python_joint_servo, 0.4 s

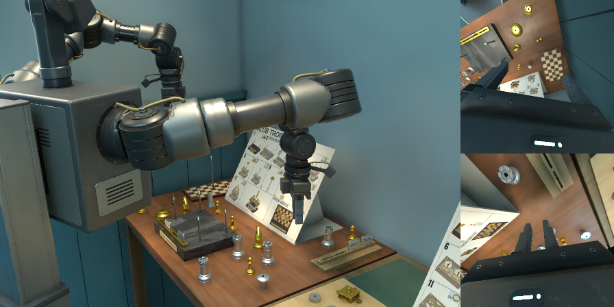R joints 102 43 -119 105 -68 4 18, 505 -331 117, 0 0 -100, -74 -67 0, 23. L joints 124 16 -126 83 -69 35 96, 590 199 312, 0 0 -100, 84 54 0, 110. Torso joints 733. Base. Camera -524 -929 674, 75 60 -30, 61 -79 -4
right.servo_j([1.786, 0.749, -2.074, 1.828, -1.187, 0.066, 0.314])
right.gripper.move(0.023)
left.servo_j([2.169, 0.280, -2.193, 1.450, -1.207, 0.616, 1.674])
left.gripper.move(0.110)
torso.move(0.733)
base.move(0.000, 0.000, 0.000)

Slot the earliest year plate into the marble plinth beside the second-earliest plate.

right.servo_j([1.779, 0.763, -2.189, 1.473, -1.108, 0.192, -0.318])
left.servo_j([2.167, 0.279, -2.194, 1.450, -1.206, 0.616, 1.674])
